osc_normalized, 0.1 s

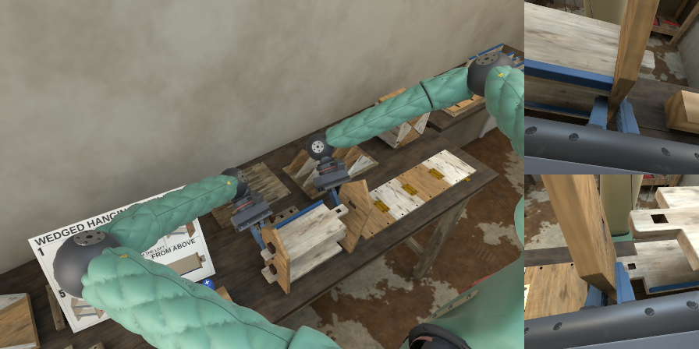R 592 -175 117, -77 14 -62, 0 98 22, 12. L 605 99 128, -82 -2 -57, 0 100 -4, 12. Base. Camera 97 416 1045, 59 -36 -72, -54 -84 -3

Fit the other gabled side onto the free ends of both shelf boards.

[0.000, 0.014, 0.002, -0.025, -0.001, 0.000, 1.00, 0.000, -0.001, 0.002, 0.000, 0.000, 0.000, 1.00, 0.000, 0.000, 0.000]
